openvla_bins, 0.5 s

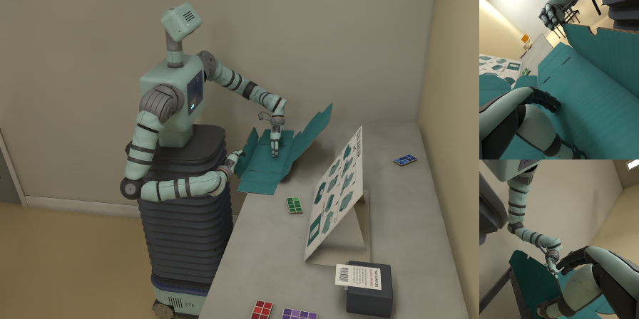R -3 14 1728, 40 12 91, 35 -94 -3, 58, tips 12 4 105, 18 75 105, 3 75 105. L 155 -36 1887, 7 87 48, 9 -49 87, 73, tips 13 4 104, 18 -83 105, 4 -81 105. Base. Camera 922, -7 -87 -49

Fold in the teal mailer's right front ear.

175 119 132 112 110 129 190 128 131 128 128 127 129 128 127 128 128 128 128 128 128 128 232 128 128 128 128 128 128 128 128 128 128 128 128
